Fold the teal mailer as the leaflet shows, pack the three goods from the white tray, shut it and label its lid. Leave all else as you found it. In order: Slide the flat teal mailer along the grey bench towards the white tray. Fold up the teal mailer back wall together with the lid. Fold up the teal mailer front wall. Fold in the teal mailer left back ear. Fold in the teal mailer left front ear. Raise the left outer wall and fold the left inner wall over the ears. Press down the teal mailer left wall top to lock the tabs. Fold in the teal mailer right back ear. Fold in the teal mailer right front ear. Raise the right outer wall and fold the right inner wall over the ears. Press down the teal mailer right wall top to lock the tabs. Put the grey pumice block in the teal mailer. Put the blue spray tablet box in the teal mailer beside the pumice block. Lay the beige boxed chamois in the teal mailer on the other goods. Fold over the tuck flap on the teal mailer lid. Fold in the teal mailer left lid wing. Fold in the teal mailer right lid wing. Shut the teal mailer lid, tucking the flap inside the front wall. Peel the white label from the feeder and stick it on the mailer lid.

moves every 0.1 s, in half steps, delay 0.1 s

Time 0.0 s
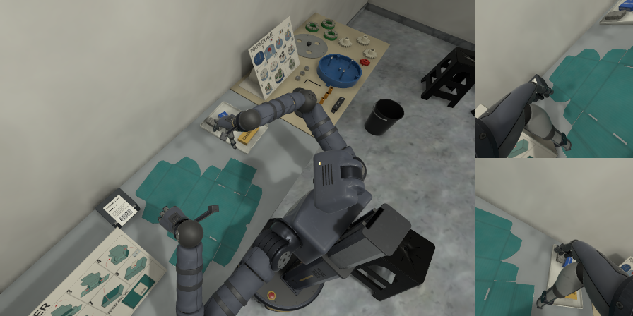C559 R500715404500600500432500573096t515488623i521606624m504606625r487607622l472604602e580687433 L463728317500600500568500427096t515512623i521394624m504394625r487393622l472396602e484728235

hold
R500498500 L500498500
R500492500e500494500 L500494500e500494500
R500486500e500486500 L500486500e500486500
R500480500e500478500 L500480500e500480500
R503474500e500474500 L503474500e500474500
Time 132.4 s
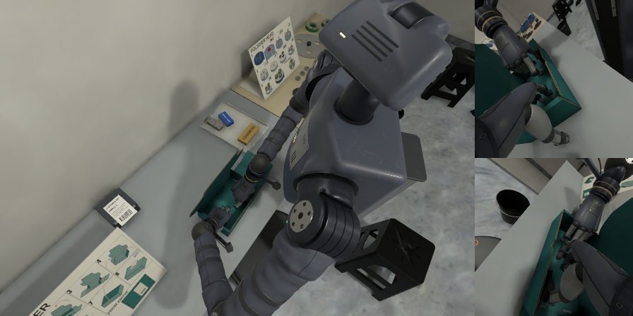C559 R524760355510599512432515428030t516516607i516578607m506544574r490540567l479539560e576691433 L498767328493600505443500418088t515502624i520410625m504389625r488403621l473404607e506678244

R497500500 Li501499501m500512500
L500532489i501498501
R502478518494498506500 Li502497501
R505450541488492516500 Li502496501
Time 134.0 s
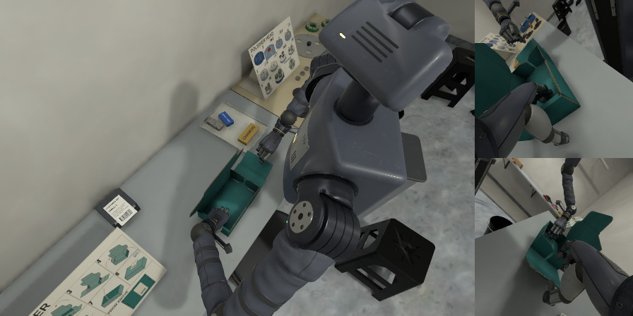C559 R546751401468591475454461420030t516516607i516578607m506544574r490540567l479539560e605652462 L497767327493600505443500418083t515502624i521406626m504403625r488403621l473404607e505678244

R500504506 Li502492499
Li502491499
hold
hold
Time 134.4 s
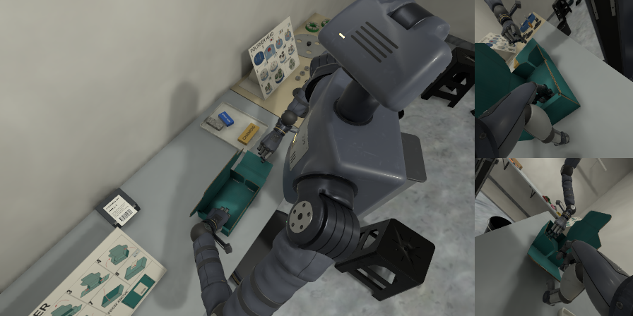C559 R547752402467591474454461421030t516516607i516578607m506544574r490540567l479539560e605652461 L497767327493600505443500418083t515502624i521405625m504403625r488403621l473404607e505678244

hold
R499502504 Li503491499
hold
R497502503 Li503490499
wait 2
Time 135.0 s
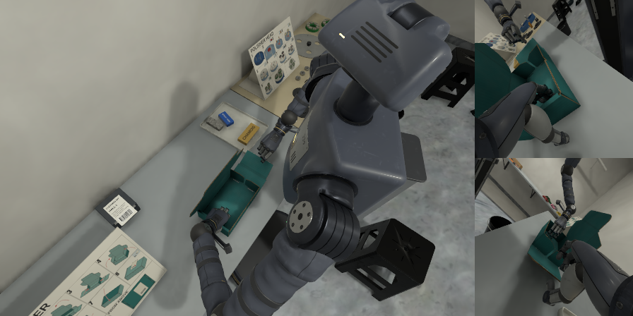C559 R547752402467591474454461421030t516516607i516578607m506544574r490540567l479539560e605652461 L497767327493600505443500418083t515502624i521405626m504403625r488403621l473404607e505678243

R496522499
R491538492
R484528476
R477504467 Li502490497
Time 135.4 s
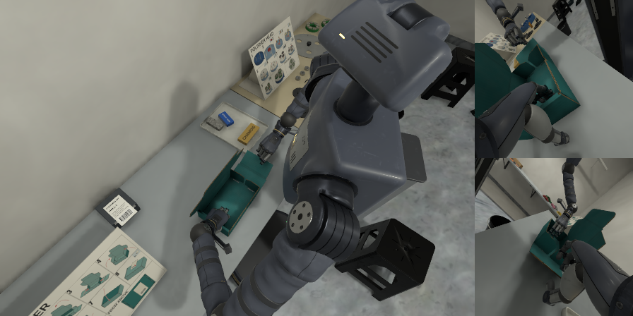C559 R546756401467591474454461421030t516516607i516578607m506544574r490540567l479539560e605656459 L497767327493600505443500418084t515502624i521405626m504403625r488403621l473404607e505678243

R480484472
R487470482
R487464485501500499500
R483462478503500497500
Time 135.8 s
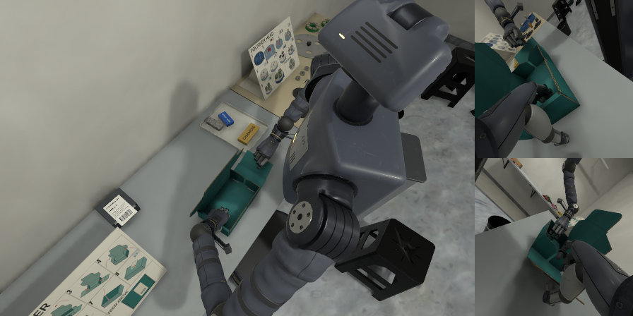C559 R542754395467591474454461421030t516516607i516578607m506544574r490540567l479539560e604658459 L497767327493600505443500418084t515502624i521404625m504403625r488403621l473404607e505678243

R475460468503500497500
R469460460503500497500 Lm501501501
R465464453504500498500
R464468451504500498500
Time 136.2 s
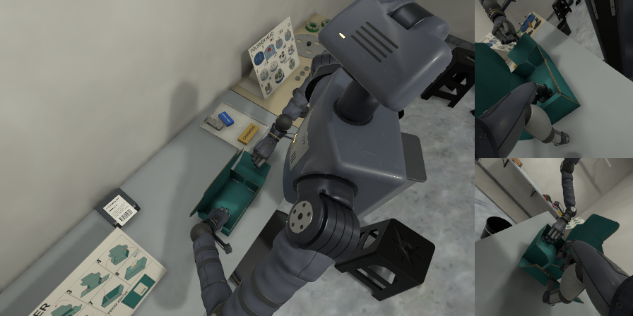C559 R537746388469592477453464420030t516516607i516578607m506544574r490540567l479539560e601655461 L497767327493600504443500418083t515502624i521404625m504404625r488403621l473404607e505678243

R475480468 Li502490499
hold
R499500501
Li502489498
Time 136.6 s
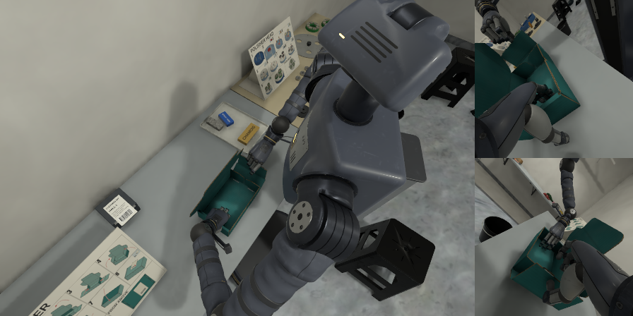C559 R533741381470593479452466419030t516516607i516578607m506544574r490540567l479539560e597657462 L497767327493600505443500418083t515502624i521405626m504404625r488403621l473404607e505678243

R496500496t499500500
R480494472501502499500
R461488446503502497500 Li501495498
R450484428t500503499 Li500500499m501496503
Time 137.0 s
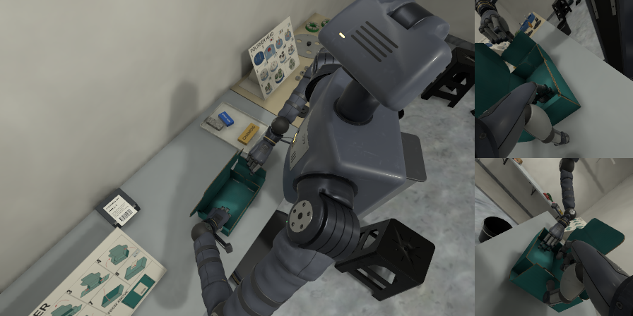C559 R532741380470593480452467419032t516514608i516578607m506544574r490540567l479539560e596659462 L498767328493600505443500418086t515502624i523396624m504408623r488403621l473404607e506679244

R449486423 Li500503500
R462486439t500511496 Li499505501m500488503
R479482466t499517494 Lt499496501i499507502m500487503
R509490517 Lt499496501i499507502m499486503
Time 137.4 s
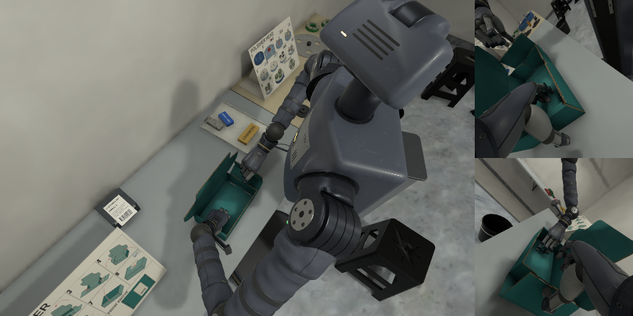C559 R525738369471594481451468419036t517510610i516578607m506544574r490540567l479539560e587666459 L497767327492600504443499418087t516505624i522396623m505411624r488403621l473404607e506678243

R535490561t500500499 L508528500489500503500i499507502m499485503
R550496584499500499500t500497501 Lt499496501i499508502m499484503
R550500589 Lt499495501i499509501m500482502
R550506589496500499500t500498501 Li499510501m500481502
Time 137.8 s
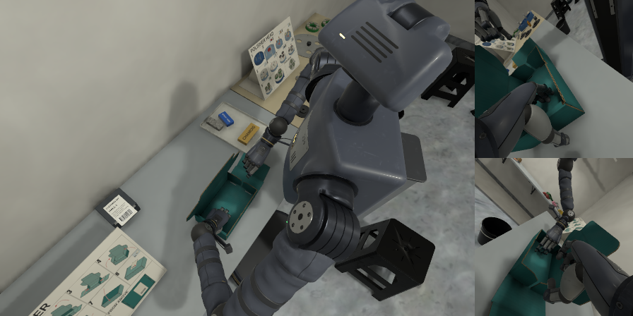C559 R530736378471594480451468419027t516518606i516578607m506544574r490540567l479539560e594657463 L497767327492600503443498418085t515504624i521399624m504411624r488403621l473404607e506678243

R550510589493498499500 L506530497t500496501i500510501m500480501
R549514591490498499500t500499500 Lm500480501
R544520592489498500500 Lt501498501m500485501
R542532590483500500500 Li501507502m500491501
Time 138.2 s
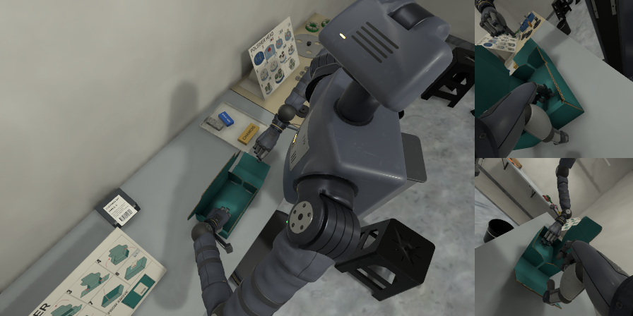C559 R542738396472593475452464420029t516517607i516578607m506544574r490540567l479539560e603643466 L498767328492600504444499417085t514501625i520403625m504398625r488403621l473404607e506678244

R534538580480500500500 Lt501494501i501508502m500502501r500504500l500502501
R519526546486500500500 Li501508501m500510500
Li501508501
Lt500497500
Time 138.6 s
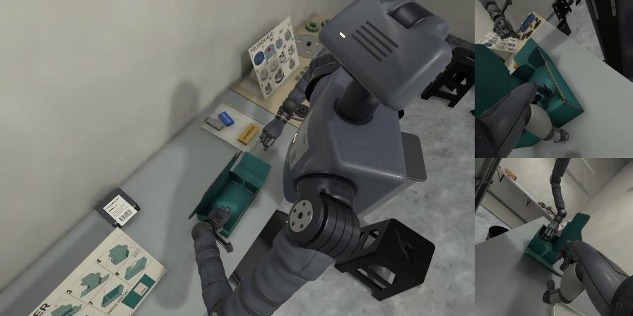C559 R550744412471589464452454425030t516516607i516578607m506544574r490540567l479539560e604643466 L498767328493600504443500418086t515497626i519403625m503391625r488406621l473406607e506678244

Lm501506501
R497500500
hold
Rt500499501i500501502m500500501
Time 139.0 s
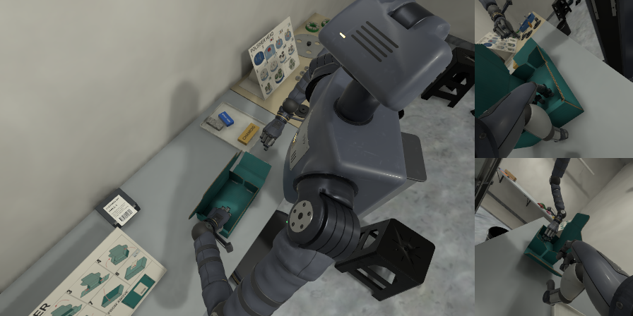C559 R550744411471589464452454425030t516516607i516578607m506544574r490540567l479539560e604643465 L498767328493600504443500418082t516496625i519402624m503395624r488407621l472406608e506678244

Rt501495508i500507510m499501511r500499504l500500501
Rt503487515i501517517m498509532r499500523l501497513
Rt498478515i503522514m498537547r497522549l499509538
Rt498478509i505516508m498559539r497554551l494541547
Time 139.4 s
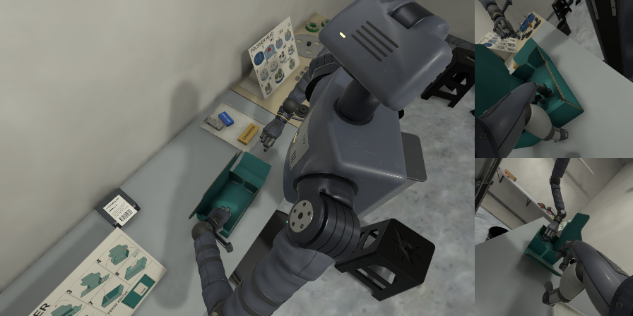C559 R550744411471589464452454425039t517511615i516586618m506544587r490538573l479538563e604643466 L498767328493600504443499418082t516496625i519402624m503395624r488407621l472406608e506678244

Rt499485502m499554519r498565531l491563530
Rt500494500i502504500m500527503l494553508
Rt500497499i501503499m500511499r501521498l499528495
Rr500507499l501512495
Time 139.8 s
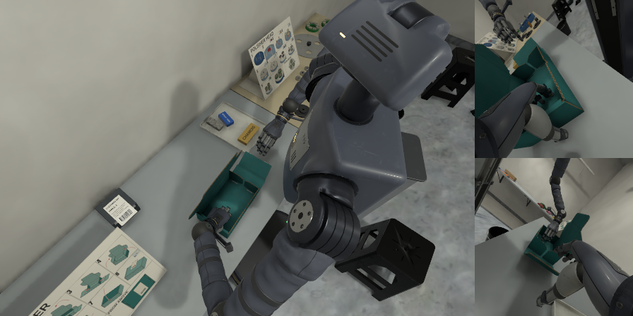C559 R550744411471589464452454425096t516489623i521603625m504603626r487600623l471593608e604643466 L498767328493600504443499418082t516496625i519402624m503395624r488407621l472406608e506678244

Rl500506497
R503514508506498497500 L500528489486500500500
R515534525515498495500 L498528490480502492500
R518548531517500497500 L498528490476502485500
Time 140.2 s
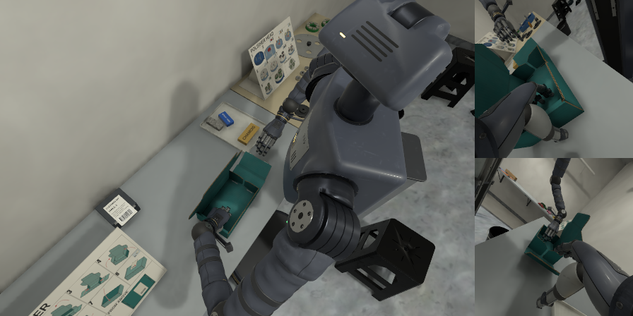C559 R550745412472590466453456424096t515488623i521606624m504606625r487607622l472604603e604643466 L498767328494600503444500417082t516496625i519403624m503395624r488407621l472406608e505679244

R515554522513500498500 L498526490473502482500
R503554508 L500526489473502482500
R496554493500500500500 L501526490471502481500t499498500i501506501m502507503r500501500
R491540489 L503526489476502485500t499497500l500501500
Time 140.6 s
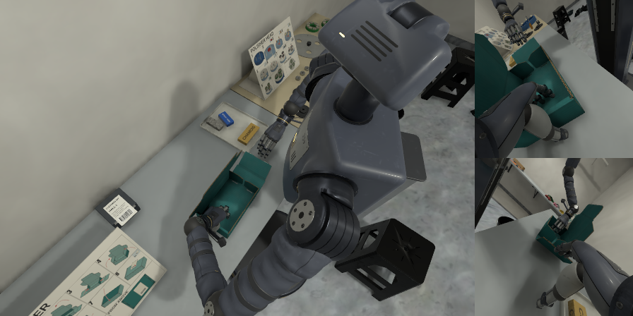C559 R553756417474593474452464420096t515488623i521606624m504606625r487607622l472604602e606649463 L498767328509599495443500418080t516496625i520408626m503394623r488407621l472406608e502680250

R493518493 L505526486479504493500i500502500
R497504500 Lt499500500r499502501
Lt500502499i500500499m501507502
Lt500503499r499503501l500501501
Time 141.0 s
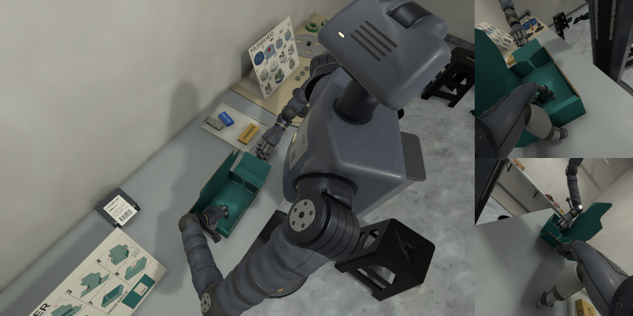C559 R552761415473593473452463420096t515488623i521606624m504606625r487607622l472604602e605655460 L497767328516598490443501418076t515494625i521412626m503394623r488407620l473408608e500680254

Li500499500
Li500501500m501508502r499504501l500503501
R497498497 L507528484i500501500r499505501
hold
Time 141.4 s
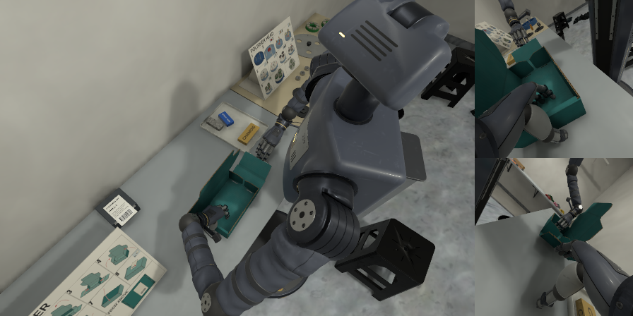C559 R553761416473593473452463420096t515488623i521606624m504606625r487607622l472604602e606654460 L498767329516598490443501418079t515497624i521411625m503395623r488408620l472409608e500680254

hold
Li500499500
hold
R499500499
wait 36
R488494486497498503500t500513501i500488501m500492500r500493500l500495503 L505528483484502499500
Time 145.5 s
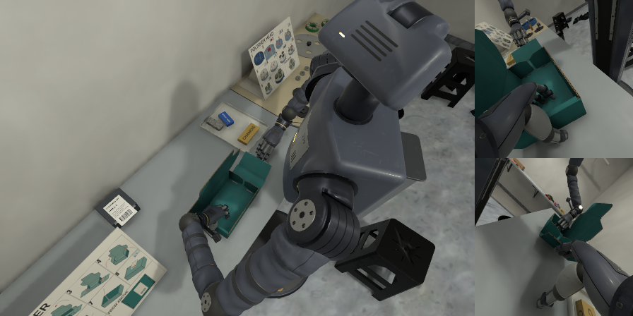C559 R553761415473593473452463420096t515488623i521606624m504606625r487607622l472604602e606654460 L498767329516598490443501418079t515497624i521411625m503396623r488409620l472410609e500680254

R480488472493498504500t500517501i500483501m500488500r500488500l501491505 L505526483483502498500
R477484464493500504500t500516501m500488500 L505526483482502496500
R475480462492500503500t500514500i500487500m500488500r500490499l501491504 L505526483480502495500
R474476461489500506500t500507500i500494500m500488500r500489500l500491503 L505526483480502495500
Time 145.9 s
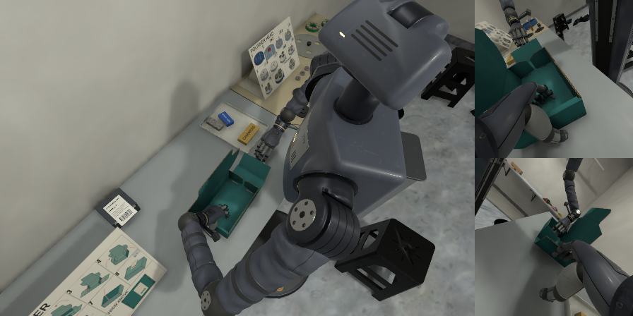C559 R549758409471590469454458422072t515504624i521589625m504594625r487595622l472596607e605655460 L498767329518598488443501418078t515497624i521411625m502396623r488409620l472410609e500681255

R471472458487498507500t500506500i500494500m500488500r500489500l500491502 L507526481482504496500
R468470455487498507500t500505500m501500500r500490500l500491501 L507526481482504496500
R468470455490500507500t501520498i499489500m500499500 L507526481482504496500
R481480471494500503500t502536492i499481498m500495499
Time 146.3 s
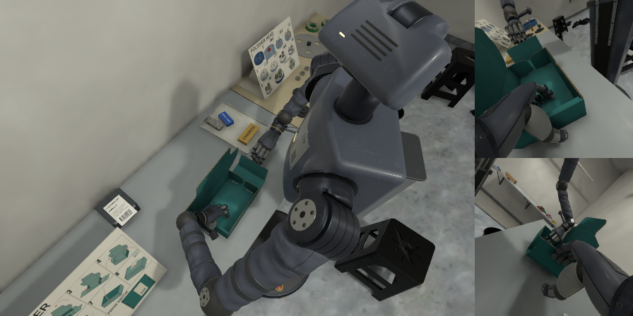C559 R543751400466585461457449426055t515513624i521582625m504584625r487582622l473584609e605657459 L498766329522597486443501418078t515497624i521411625m503398624r487409620l472410609e499681257

R493492487t503541487i499477496m500488498 L507526481484502499500
Rt499486502i501506501m500497501
Rt498471506i501515502m500502501
hold
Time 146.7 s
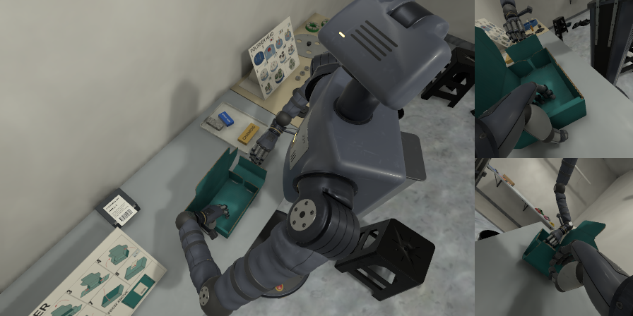C559 R541749398465584459458447426021t516536621i521569625m504576625r487581622l473583609e605658459 L498766329523596486443501418078t515497624i521411625m503398624r487409620l472410609e499681257

Rm500504501
hold
R497504500t500497500i500502500m500504500r500502500l500502500
R503516506t500497500i500503500m500504500r500503500l500503500
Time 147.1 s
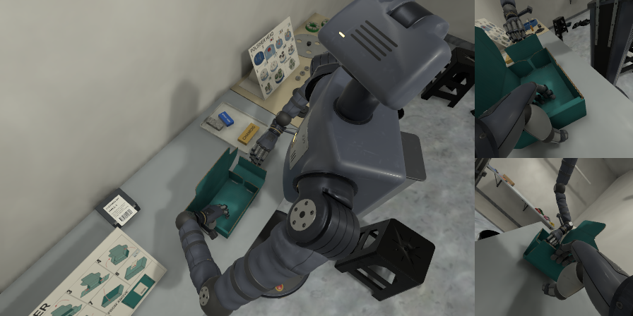C559 R541749398465584459458447426052t515513624i521580625m504581626r487581622l473583609e605658459 L498766329523596485443501418078t515497624i521411625m503398624r487409620l472410609e499681257

R507530510i500502500m500504500
R506538508m500503500
R500534503
R490506487
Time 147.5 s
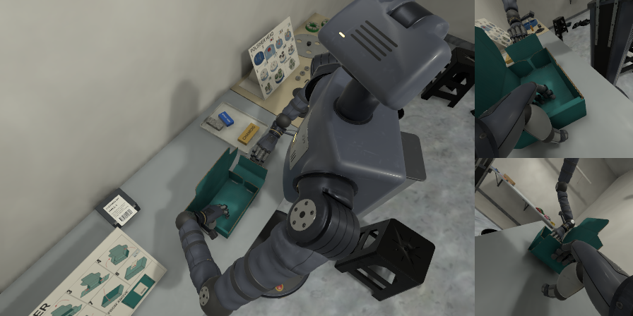C559 R543756400465584459458447426058t515511624i521583625m504585626r487583622l472586609e605661456 L498766329523596485443501418078t515497624i521411625m503398624r488409620l472410609e499681257

R480476469500500500500m500500499
R472464457499500501500
R468462453m500499500
R465466450
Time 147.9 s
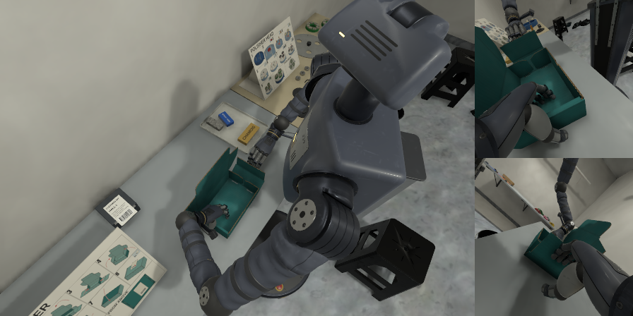C559 R538751393465584459458446427057t515511624i521583625m504583625r487584622l472586609e604662456 L498766329523596485443501418078t515497624i521411625m503398624r488409620l472410609e499681257

R465470450503500497500
R477482467
Ri500502500
Ri500503500m500499500
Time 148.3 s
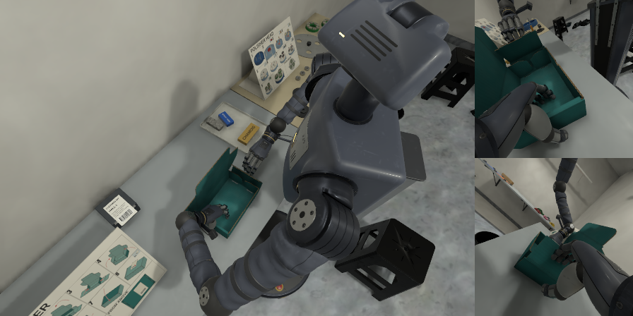C559 R533746385466585460458448426057t515511624i521581625m504584625r487584622l472586609e601662457 L498766329523596486443501418078t515497624i521411625m503397624r488408620l472410609e499681257

hold
hold
hold
R498502496i499503500
hold
